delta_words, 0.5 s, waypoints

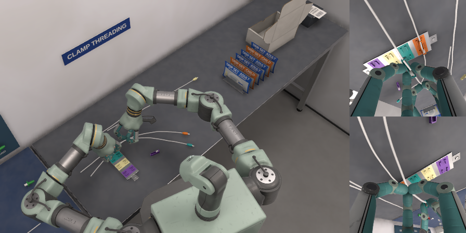R -183 1299 831, -25 94 -24, -30 -31 -90, 2, tips 0 -8 133, 8 4 133, -8 4 133. L -237 1286 764, 15 95 29, -76 -8 65, 9, tips 0 15 147, 9 -7 146, -9 -7 145. Base. Camera 1368, 1 81 59, 100 -2 0

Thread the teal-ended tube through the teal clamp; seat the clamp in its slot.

R left 1 down 50 near 1 tipaway 2 tipright 2 close 2t500500499i498499499m501500499 L right 12 down 39 away 18 tipnear 10 cw 6 tipleft 5 close 9t500496498i499504498m502502499 B500500500
